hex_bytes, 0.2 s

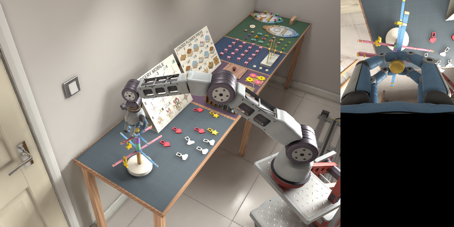R -157 1016 1057, 0 100 0, 63 0 78, 0, tips 18 -6 130, 18 4 131, -18 5 131, -18 -5 131. Base. Camera 2047, 0 64 76, 100 0 0

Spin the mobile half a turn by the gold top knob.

8007EF8087FF7FE963FFF800800800800800800800800800800800800800800800
